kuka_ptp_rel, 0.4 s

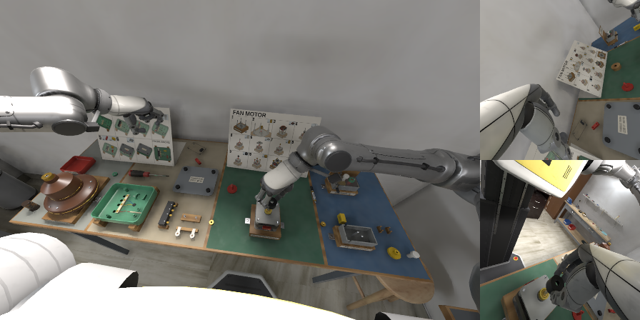R joints 60 56 -64 137 99 -60 -34, 388 -61 201, -2 3 -100, -50 87 4, 25, tips 15 31 134, 26 74 135, 7 71 135, -11 46 60. L joints 120 106 -134 134 69 -23 13, 547 383 329, 27 8 -96, -71 69 -14, 21, tips 16 -25 122, 17 -77 124, 7 -47 80, -11 -44 71. Torso joints 786. Base. Head 7 49. Camera 132 11 682, 65 8 -75, 13 -99 0

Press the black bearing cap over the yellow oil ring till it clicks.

R: PTP_REL {A1 -1.60, A2 -1.06, A3 -1.51, A4 -1.36, A5 -1.98, A6 0.21, A7 -1.67}
R: GRIP(9.7)
